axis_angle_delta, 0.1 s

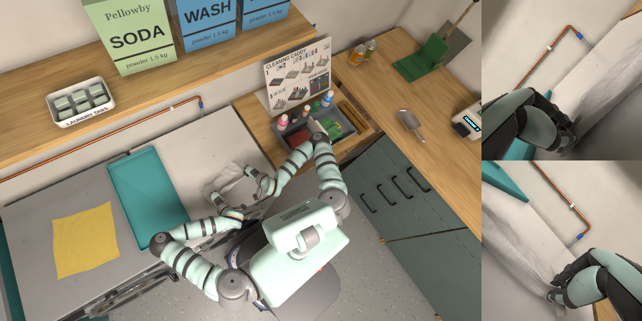R 436 -115 39, 37 2 -93, 93 4 37, 0, tips 13 30 105, 19 41 105, 3 39 105. L 428 78 39, 37 2 -93, -93 -4 -37, 0, tips 13 -28 105, 18 -41 105, 4 -40 106. Base. Camera 133 211 1234, 29 -27 -92, -60 -80 4

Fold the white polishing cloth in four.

right position: -1.0 0.0 -0.9; rotation: -0.19 -0.98 0.00 2.4; thumb: 0.0 1.4 -0.4; index: -0.2 -0.8 -0.4; middle: 0.1 -0.3 -0.2
left position: -1.1 0.1 -1.0; rotation: 0.10 -1.00 0.00 2.4; thumb: 0.1 -1.3 -0.4; index: -0.1 0.7 -0.3; middle: 0.0 0.5 -0.3
base: 0.0 0.0 0.0
